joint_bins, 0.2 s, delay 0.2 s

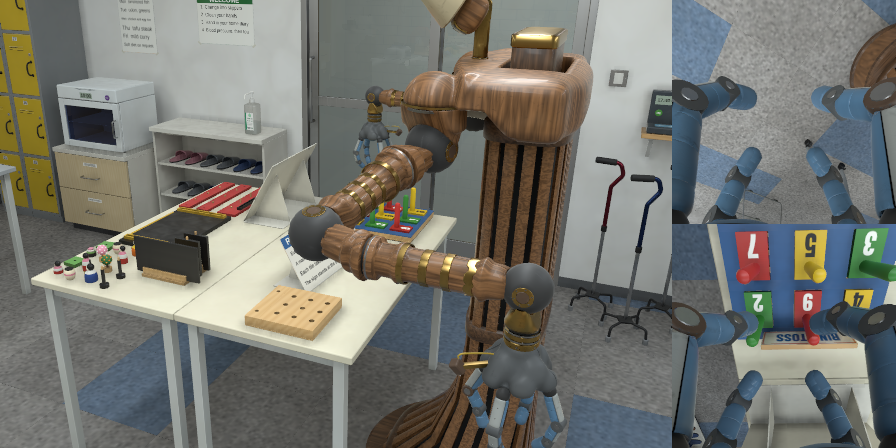R joints 82 80 -86 77 79 -91 -49, 593 -751 1002, 0 0 -100, 72 69 0, 76, tips 0 -48 179, 47 0 178, 0 48 179, -48 0 178. L joints 71 80 92 105 -79 -91 -10, -225 736 996, 0 0 -100, 97 -23 0, 80, tips 0 49 179, 49 0 179, 0 -50 179, -50 0 179. Torso joints 386. Base. Camera -312 1719 1755, 37 -85 -37, -92 -40 1

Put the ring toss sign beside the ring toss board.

done
